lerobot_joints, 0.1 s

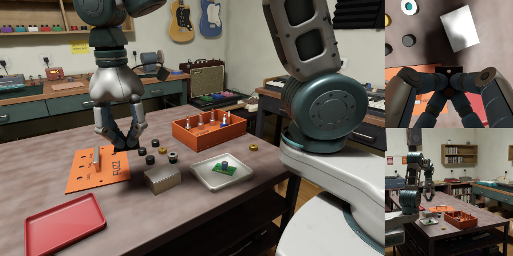R joints 1 -50 17 95 0 69 -67, 481 290 1007, 0 -1 -100, -43 90 0, 12, tips 0 -15 157, 16 0 157, 0 16 157, -15 0 157. Torso joints 584. Base. Camera 29 404 1222, 77 -50 -41, -55 -83 -3
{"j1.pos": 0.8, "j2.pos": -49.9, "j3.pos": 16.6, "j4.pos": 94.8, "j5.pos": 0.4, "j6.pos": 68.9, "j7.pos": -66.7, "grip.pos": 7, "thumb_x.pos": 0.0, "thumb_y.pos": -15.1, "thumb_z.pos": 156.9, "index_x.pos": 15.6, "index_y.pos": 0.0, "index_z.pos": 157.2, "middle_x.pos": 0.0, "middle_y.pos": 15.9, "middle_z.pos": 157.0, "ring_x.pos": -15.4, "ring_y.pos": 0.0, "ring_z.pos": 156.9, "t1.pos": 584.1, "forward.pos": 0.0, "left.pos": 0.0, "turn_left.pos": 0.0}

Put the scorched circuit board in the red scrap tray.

{"j1.pos": -6.4, "j2.pos": -48.1, "j3.pos": 20.6, "j4.pos": 89.2, "j5.pos": -0.4, "j6.pos": 70.0, "j7.pos": -56.6, "grip.pos": 0, "thumb_x.pos": 0.0, "thumb_y.pos": -5.9, "thumb_z.pos": 152.5, "index_x.pos": 1.3, "index_y.pos": 0.0, "index_z.pos": 149.8, "middle_x.pos": 0.0, "middle_y.pos": 1.6, "middle_z.pos": 149.6, "ring_x.pos": -1.2, "ring_y.pos": 0.0, "ring_z.pos": 149.6, "t1.pos": 584.1, "forward.pos": 0.0, "left.pos": 0.0, "turn_left.pos": 0.0}
